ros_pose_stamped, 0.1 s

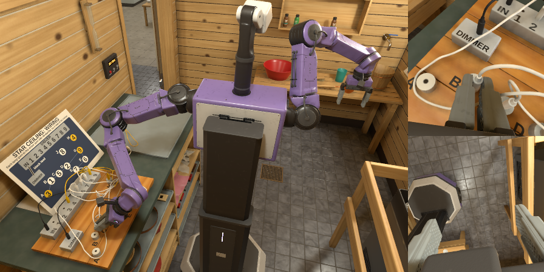R 348 -472 361, 0 0 -100, 0 -100 0, 94. L -368 447 98, -31 66 -68, 91 42 0, 11. Base. Camera -877 -84 1023, 76 19 -62, 24 -97 1
right_pose: {position: {x: 0.3481, y: -0.4720, z: 0.3609}, orientation: {x: 1.000, y: 0.000, z: 0.000, w: 0.000}}
right_gripper: {position: 0.0940}
left_pose: {position: {x: -0.3678, y: 0.4471, z: 0.0981}, orientation: {x: -0.496, y: -0.772, z: -0.214, w: 0.336}}
left_gripper: {position: 0.0106}
base: {forward: 0.0000, left: 0.0000, turn_left: 0.000}

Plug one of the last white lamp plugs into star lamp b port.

right_pose: {position: {x: 0.3483, y: -0.4725, z: 0.3605}, orientation: {x: 1.000, y: 0.000, z: 0.000, w: 0.000}}
left_pose: {position: {x: -0.3735, y: 0.4607, z: 0.0874}, orientation: {x: -0.495, y: -0.772, z: -0.213, w: 0.338}}
left_gripper: {position: 0.0005}
base: {forward: -0.0001, left: 0.0000, turn_left: 0.000}
